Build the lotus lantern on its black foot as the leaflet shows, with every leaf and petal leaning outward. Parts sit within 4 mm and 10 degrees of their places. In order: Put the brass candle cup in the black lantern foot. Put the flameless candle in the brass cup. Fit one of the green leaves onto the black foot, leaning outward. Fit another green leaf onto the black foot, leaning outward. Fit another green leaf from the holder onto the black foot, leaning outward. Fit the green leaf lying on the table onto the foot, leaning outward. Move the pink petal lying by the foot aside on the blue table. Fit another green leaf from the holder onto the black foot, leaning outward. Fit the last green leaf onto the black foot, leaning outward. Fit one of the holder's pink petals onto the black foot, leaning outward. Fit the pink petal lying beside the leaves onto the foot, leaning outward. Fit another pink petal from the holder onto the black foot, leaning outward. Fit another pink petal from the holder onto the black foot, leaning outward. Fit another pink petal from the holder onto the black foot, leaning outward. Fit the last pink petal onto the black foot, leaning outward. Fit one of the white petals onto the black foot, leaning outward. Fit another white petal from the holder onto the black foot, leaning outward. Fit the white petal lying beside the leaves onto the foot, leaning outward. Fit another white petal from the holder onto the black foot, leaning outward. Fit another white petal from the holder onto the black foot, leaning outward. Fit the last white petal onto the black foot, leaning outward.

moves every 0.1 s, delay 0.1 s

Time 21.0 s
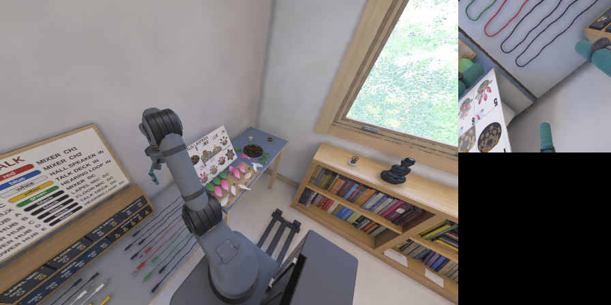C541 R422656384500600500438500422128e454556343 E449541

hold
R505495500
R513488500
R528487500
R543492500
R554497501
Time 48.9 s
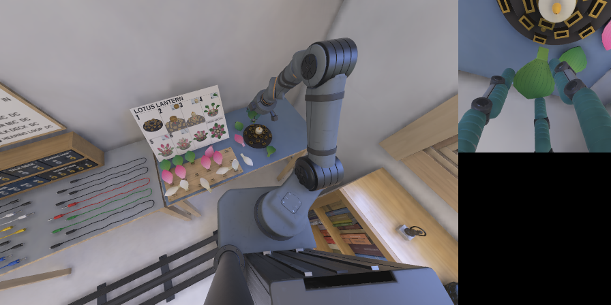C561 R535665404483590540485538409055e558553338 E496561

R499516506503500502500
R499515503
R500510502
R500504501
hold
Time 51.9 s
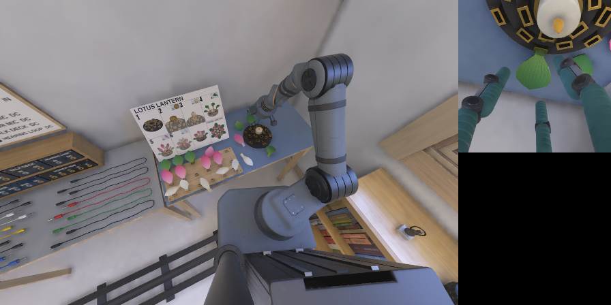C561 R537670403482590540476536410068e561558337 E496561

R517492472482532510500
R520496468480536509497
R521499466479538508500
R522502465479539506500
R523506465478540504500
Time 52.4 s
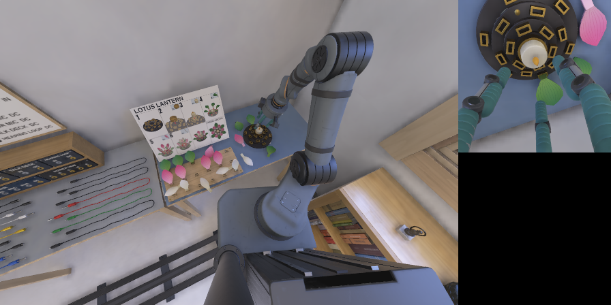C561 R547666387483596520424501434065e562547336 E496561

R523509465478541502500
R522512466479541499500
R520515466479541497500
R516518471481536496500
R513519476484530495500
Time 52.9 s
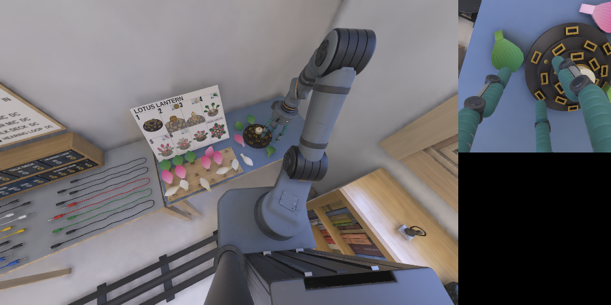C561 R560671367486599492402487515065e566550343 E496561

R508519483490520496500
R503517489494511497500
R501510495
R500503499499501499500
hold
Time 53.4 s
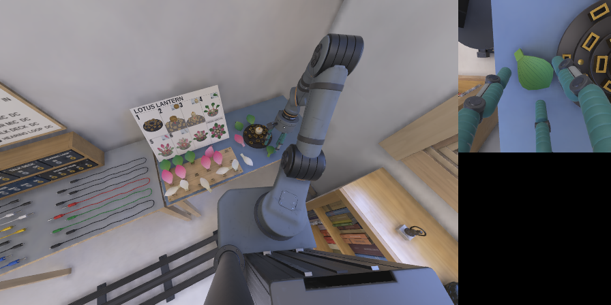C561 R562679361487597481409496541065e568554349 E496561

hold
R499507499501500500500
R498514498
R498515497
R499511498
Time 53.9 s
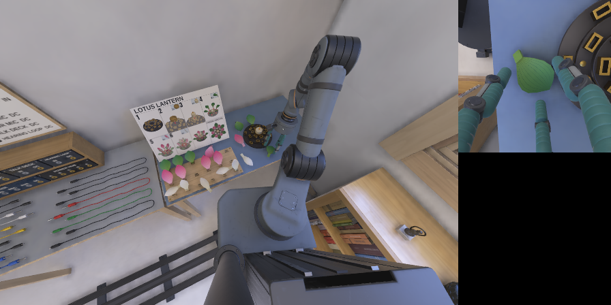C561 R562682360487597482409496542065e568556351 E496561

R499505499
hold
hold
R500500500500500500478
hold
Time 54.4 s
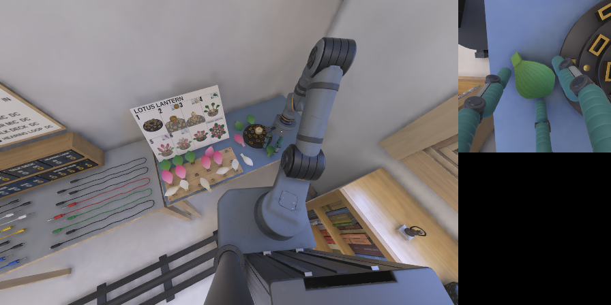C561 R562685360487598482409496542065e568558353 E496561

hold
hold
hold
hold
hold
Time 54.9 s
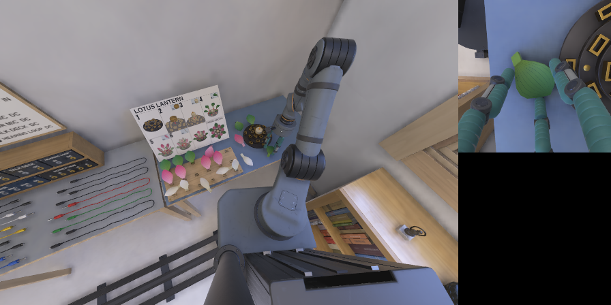C561 R562685360487598482409496542055e568558353 E496561

hold
hold
hold
R500492500
R500485500
R501482502500504498500
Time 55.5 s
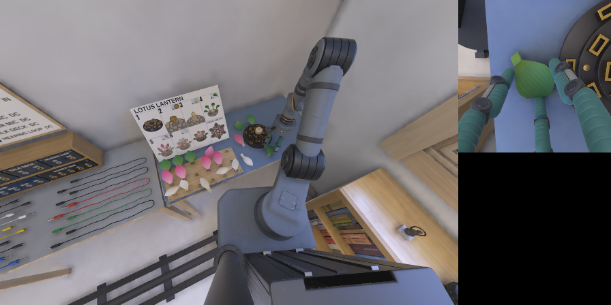C561 R562684360487598482409496542055e567557352 E496561

R502483505500509494500
R502485508500513491500
R503488509501516489500
R504491511502518489500
R504492512502518488500
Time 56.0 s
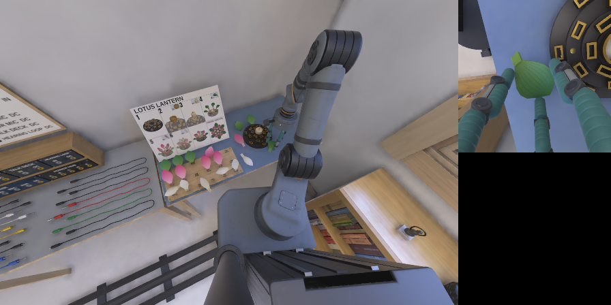C561 R563675363495599485419505558055e562550346 E496561

R504492513503518488500
R504493513504519488500
R504493513504519488500
R505493514505519488500
R505494514506519488500
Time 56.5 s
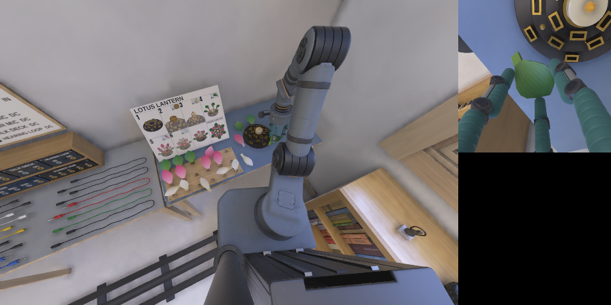C561 R565671370512599490446515583055e554549345 E496561

R504494514507519489500
R504495513508519489500
R504496513509519489500
R504498512509519489500
R504500511509518490500
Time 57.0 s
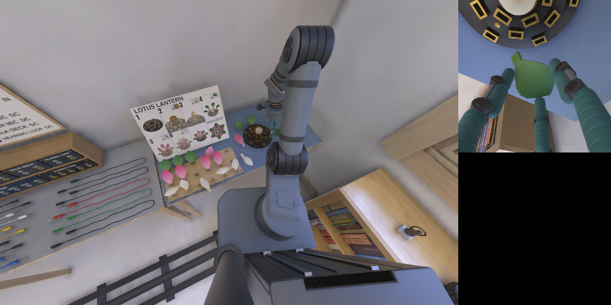C561 R567668377529596495482510598055e546549347 E496561

R503502509508515491500
R502504507507512493500
R501508504505507495500
R501510502502503498500
R500507500
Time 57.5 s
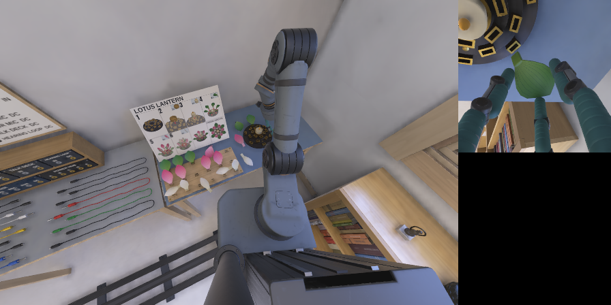C561 R569671381542591499508497600055e540553352 E496561

R500503500
hold
hold
R499503500501501500500
R499505500
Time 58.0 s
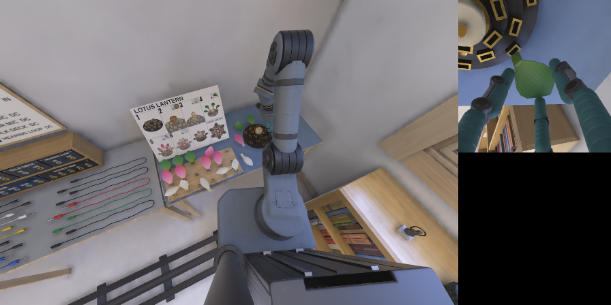C561 R569672382542591499508497600055e540554353 E496561

R499505500
R499504501
R500505501
R500505500
R500503500
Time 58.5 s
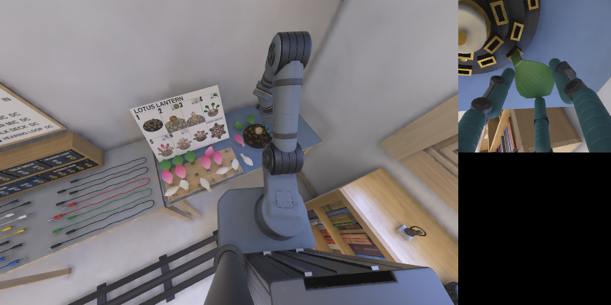C561 R569675382542591499509497600055e540556355 E496561

hold
hold
R500503500
R501506500500500502513
hold
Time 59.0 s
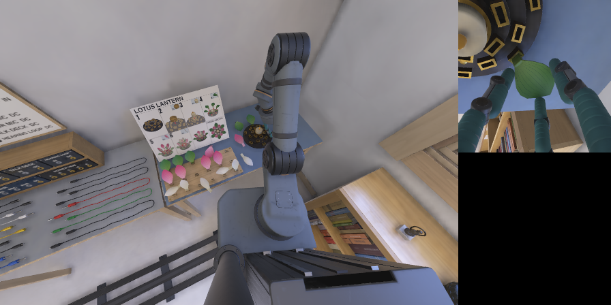C561 R569677382541591499509497600056e541556356 E496561

hold
R500500500
hold
hold
R496493500
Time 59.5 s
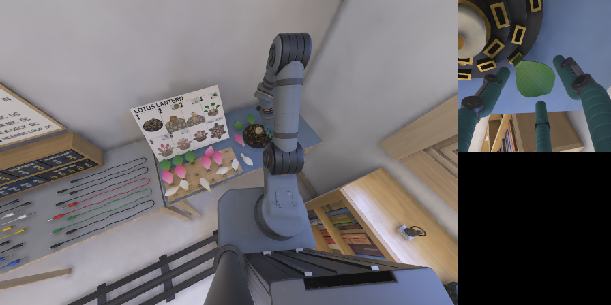C561 R569677382540592499509497600068e541556356 E496561

R492485499
R487481498498496501500
R483480496496490502500
R477478493494482503500
R471476490492476504500
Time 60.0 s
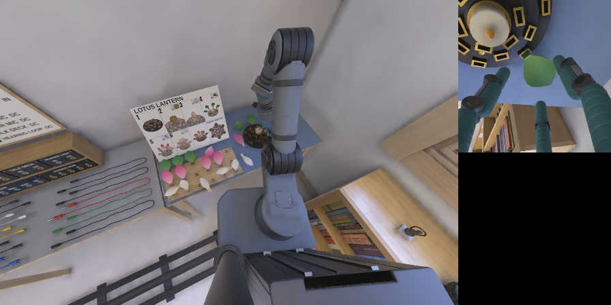C561 R562668380538592500498500600068e538551349 E496561

R464475488492472504500
R459476487491469505500
R455478485490467505500
R452480483491465504500
R449483482492463504500
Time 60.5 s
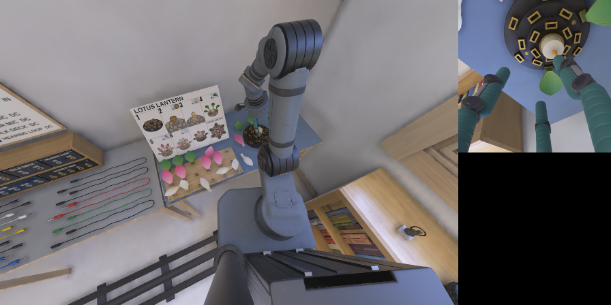C561 R539654372528596506439513578068e531541329 E496561

R448487481492463504500
R447490481493463503500
R447493482494463503500
R447496481495462503500
R447499481496462503503
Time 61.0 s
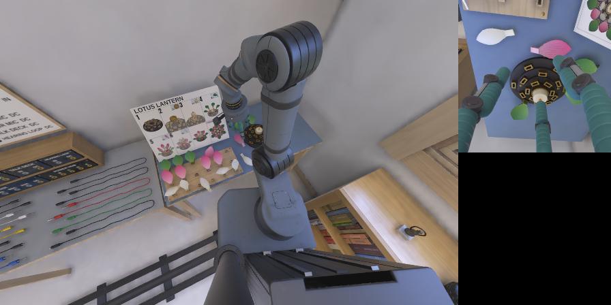C561 R510649362517598512403515517068e526538318 E496561

R447503481497462502500
R446506482497462501500
R446510482498462501500
R447513482500461501500
R449516483501461501500
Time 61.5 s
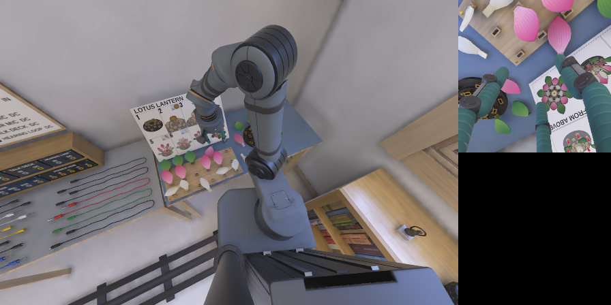C561 R484652353507598516412514454071e517539315 E496561

R450519483502462500500
R451524485503462500500
R453527486504462499500
R460528488504465499500
R468528491504470500500
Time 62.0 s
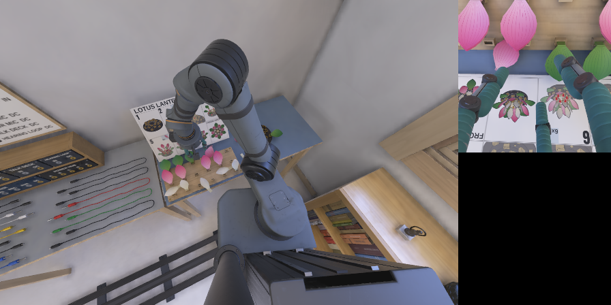C561 R457665344494597523469520407071e494545315 E496561

R478524495503481500500
R487519499501491500500
R494511500
hold
hold
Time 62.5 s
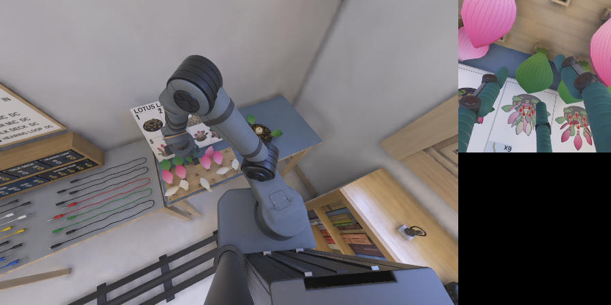C561 R450674342491597523488522403071e485551316 E496561

hold
R499507502501500501500
R499513504
R499513504
R499510502
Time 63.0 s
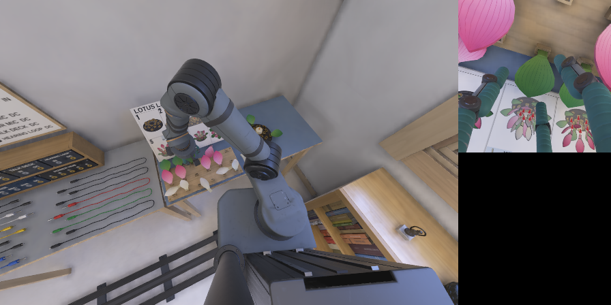C561 R450678344490596524487523403071e484554317 E496561

R499505501
hold
R500500500
R500500500500500501472
R500500500
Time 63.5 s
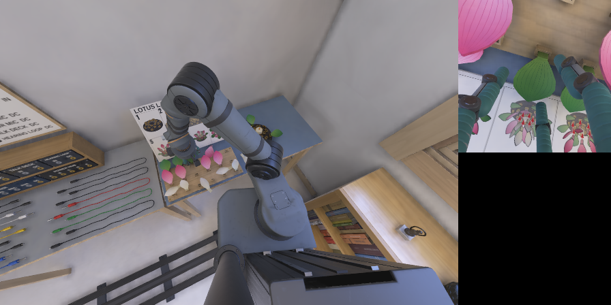C561 R450679344489596524487523404071e483555318 E496561

R500500500500500500500
hold
hold
hold
hold
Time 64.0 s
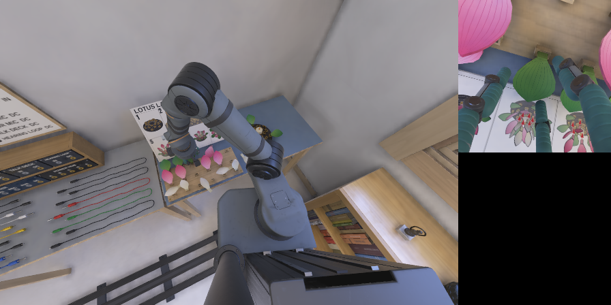C561 R450679344489596524487523404062e484555318 E496561

hold
hold
hold
hold
hold
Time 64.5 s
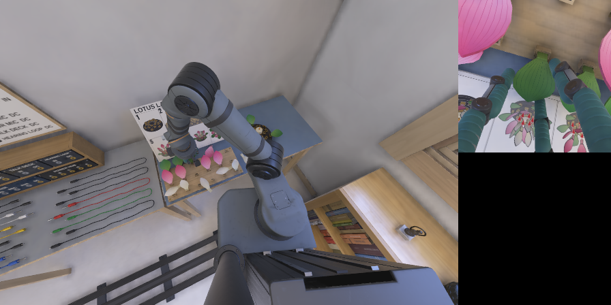C561 R450679344489596524487523404055e484555318 E496561

hold
hold
R500496501
R500491501
R500486502
R502483503
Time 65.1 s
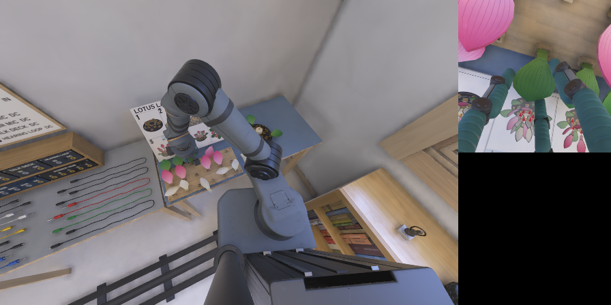C561 R450676344489596524487523403055e485553317 E496561

R513477509500504499500
R526471515500509499500
R539470522499513499500
R549473527499515499500
R555478530500516499500
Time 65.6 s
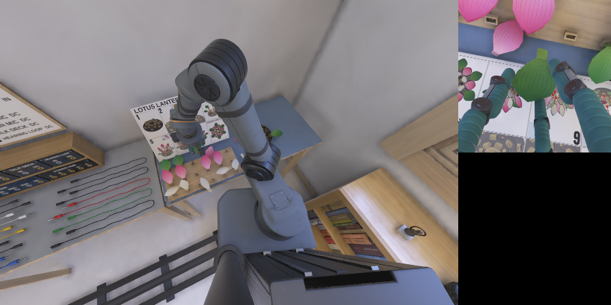C561 R465661354494597525471522407055e502543318 E496561

R557482531500516498500
R558486531500515498500
R557490532501515498500
R557493532501515499500
R557495532501515499500
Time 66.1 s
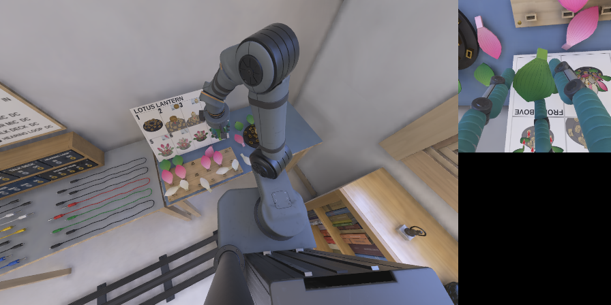C561 R493654369502597526448523417055e518540321 E496561

R559498532502515499500
R558501532502515498500
R558504532503514498500
R557507532503514498500
R557511531503515499500
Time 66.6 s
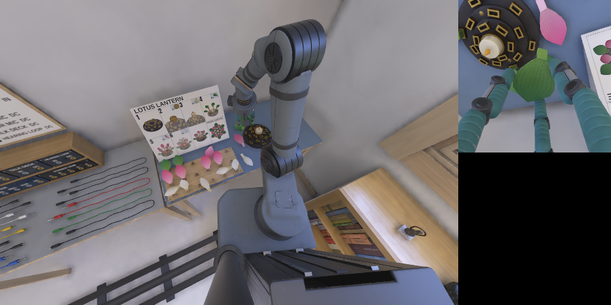C561 R528656388511596526427526437055e534542331 E496561

R556514531504515499500
R555519531504515499500
R551523529504515499500
R540525523504512499500
R528523516504509499500
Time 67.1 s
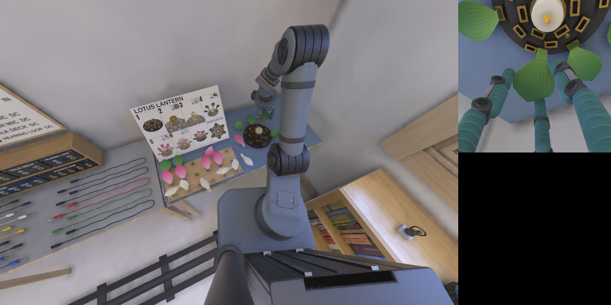C561 R554665402519595527414529459055e543548344 E496561

R514517509503505499500
R504512504
R499506502
hold
R499500500
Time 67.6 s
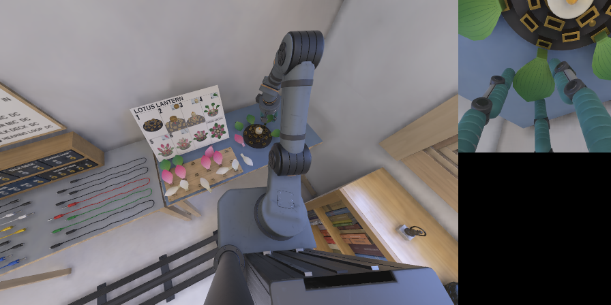C561 R560673405522593528412531465055e546554352 E496561

hold
R500501500
R499505499500500501500
R499508498
R499507498500500501500
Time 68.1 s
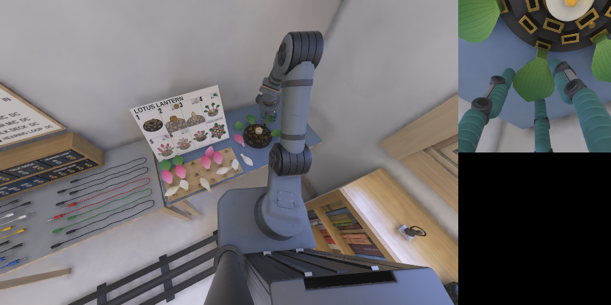C561 R559674405521594528411530465055e546554353 E496561

R499505499
R500505500
R500505500
hold
hold
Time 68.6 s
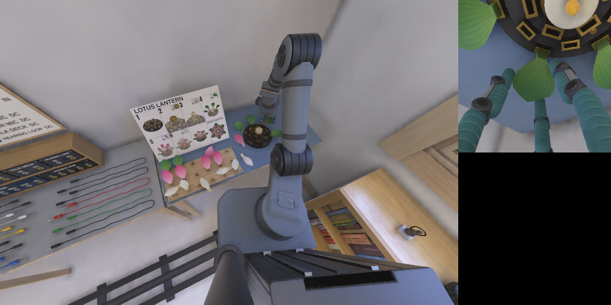C561 R559677405520594528411530465055e547556354 E496561

R500500500
hold
R500501500499500500500
R500503500498500501500
R500505501498500502513
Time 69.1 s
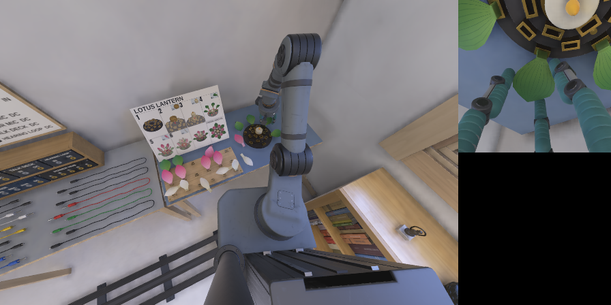C561 R559677405520594527411529465055e547556355 E496561

hold
R500501500
hold
hold
hold
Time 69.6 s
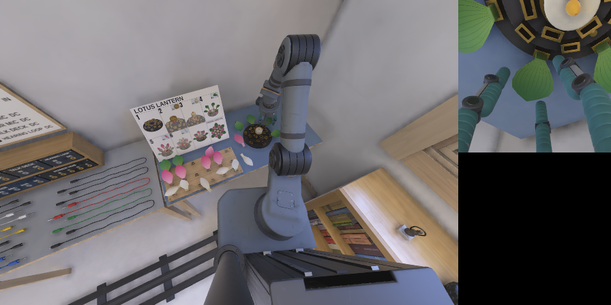C561 R559678405518595526411527465068e547557356 E496561

R500495499
R498490497500501500500
R495485496500503501500
R493482495501507502500
R488482495502520506500
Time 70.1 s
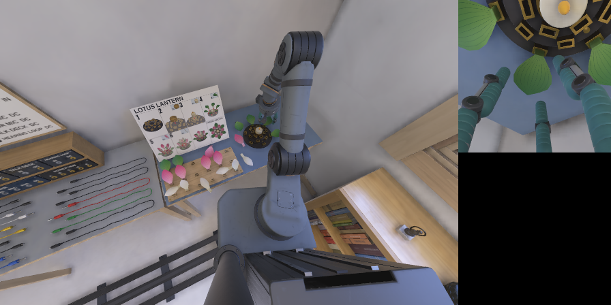C561 R558673404518595526409526468068e546554353 E496561

R484484495503534511497
R480486497504541513500
R478489498504543513500
R477492498504545513500
R476494499504545512500
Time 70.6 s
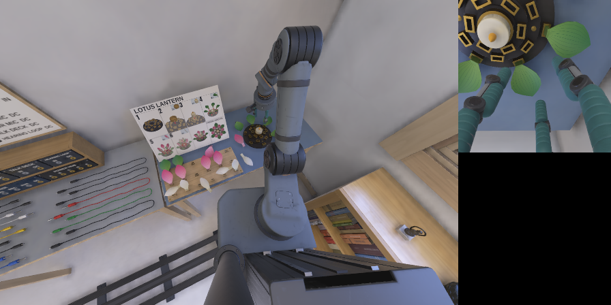C561 R548665402515597521406507535065e542550347 E496561

R476496499503545512500
R476497499502544511497
R477499498502543511500
R477500499502543510497
R478501499501543509500
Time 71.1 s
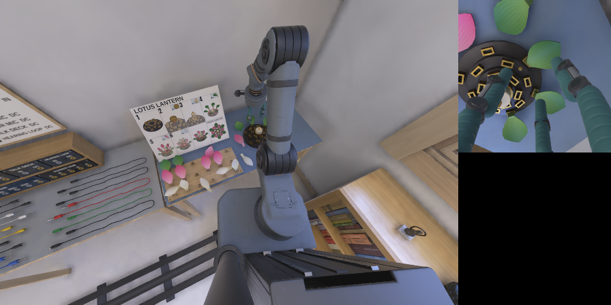C561 R535664401509598516465488593061e534550347 E496561

R479502499500542508500
R480504499500541508500e491505505
R480506499500541507500e491505506
R481508500500541507500
R481510499499540507500
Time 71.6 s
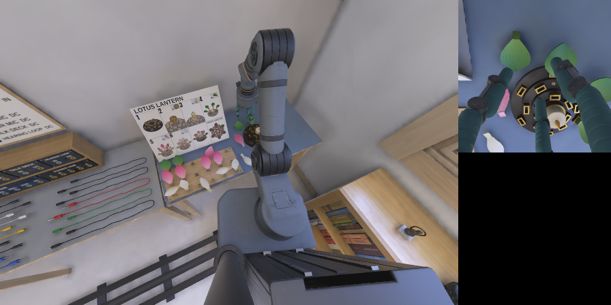C561 R524666400505599510544489589061e528552350 E496561

R484511500499536506500
R489513500499530504500
R493514500499520502500
R495513500500511501500
R497508500500504501500
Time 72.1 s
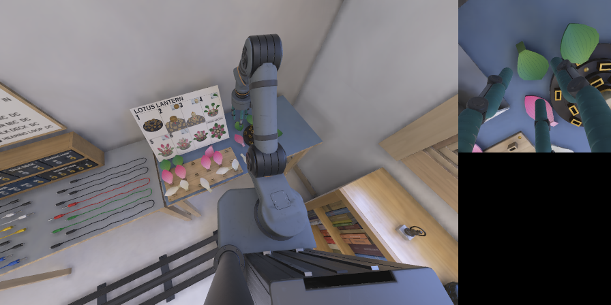C561 R517673400502600506584495553061e523557354 E496561

hold
hold
hold
R500507502499500497503
R499515503497500494500
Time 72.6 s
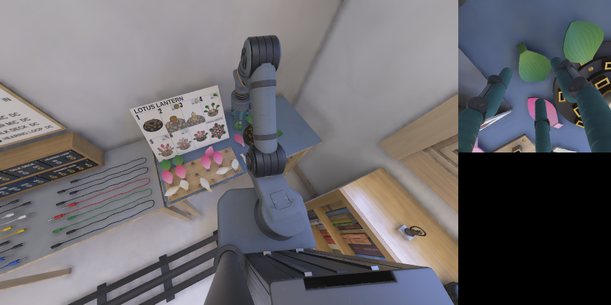C561 R517675401502600506585495552062e521559356 E496561

R499521502
R501524501
R502522501
R501517501
R500509501
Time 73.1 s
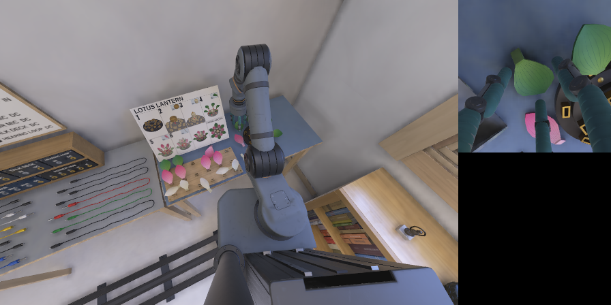C561 R517686401506600503585493552064e519567362 E496561

hold
hold
R500500500500500500478
R500500500
hold
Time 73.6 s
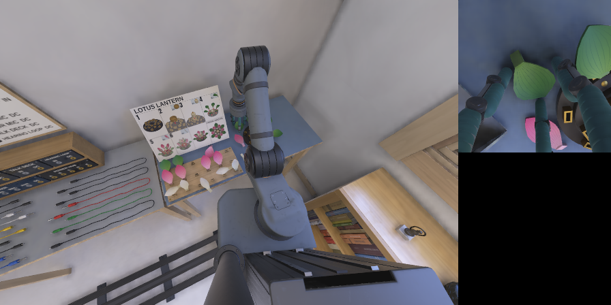C561 R517687401506600504585493552057e519567362 E496561

hold
hold
hold
hold
hold
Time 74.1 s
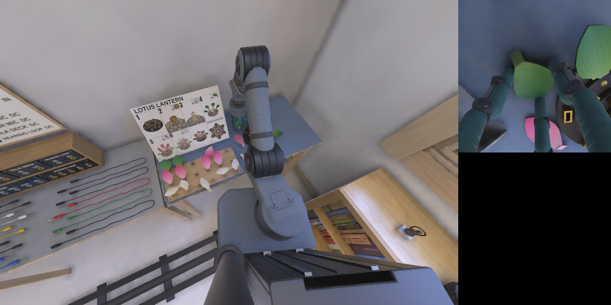C561 R517687401506600504585493552053e519567362 E496561

hold
hold
R500493500
R500484499
R500473497
